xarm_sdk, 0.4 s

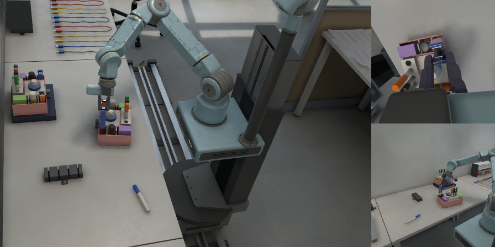R 538 27 175, 9 44 -89, 98 -19 0, 19. Base. Camera 774 1285 1313, -32 -67 -67, -95 28 16
arm.set_servo_cartesian([538.0, 27.0, 175.0, 179.9, -26.9, 79.0])
arm.set_gripper_position(226)
base.move(0.0, 0.0, 0.0)

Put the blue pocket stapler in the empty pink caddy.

arm.set_servo_cartesian([538.0, 28.4, 144.1, 180.0, -26.9, 78.9])
arm.set_gripper_position(201)
base.move(0.0, 0.2, 0.0)
